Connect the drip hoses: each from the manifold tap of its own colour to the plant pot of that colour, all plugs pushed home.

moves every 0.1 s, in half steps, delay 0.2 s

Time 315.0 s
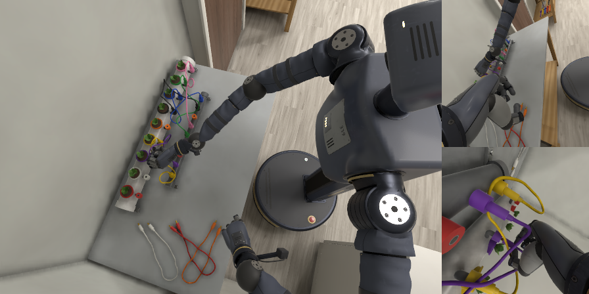C571 R411741324406517529470500405002t517532607i519554609m506544574r490540566l479539559e523699376 L506721248500600500532500405010t518471607i518435608m506457574r490459566l479461560e570648178

Rt501508497i501494496m500500499r500500499l500500499
Rt501513494i502490493m500500497r500500497l500500497
Rt501510495i502492494
R500508502t501509496i502491494m500500497r500500497
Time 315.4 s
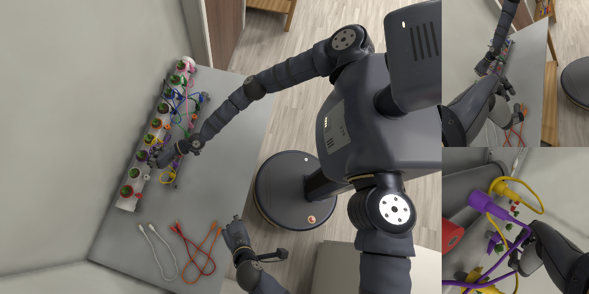C571 R411741324406517529470500405000t517533606i519552608m506544573r490540565l479539559e523699376 L506721248500600500532500405010t518471607i518435608m506457574r490459566l479461560e570648178

R502514504t501509496i502490494m500500497r500500497l501501498
R502516504t501510495m500500497l501501498
R502516504t502512494i503487492m500500497r500500497l501501498
Rt503514492i503485490m500500497r500500497l500500498
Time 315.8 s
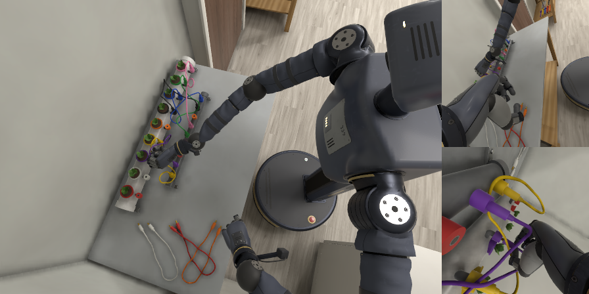C571 R411741324406517529470500405000t517535606i519552608m506544569r490540562l479540556e522699376 L506721248500600500532500405010t518471607i518435608m506457574r490459566l479461560e570648178

Rt503516491i504484488m500500497l500500498
Rt503518490i504482487m500500497r500501497l500500498
Rt503519489i504482486m500500497
R502516504m500501498l500501499
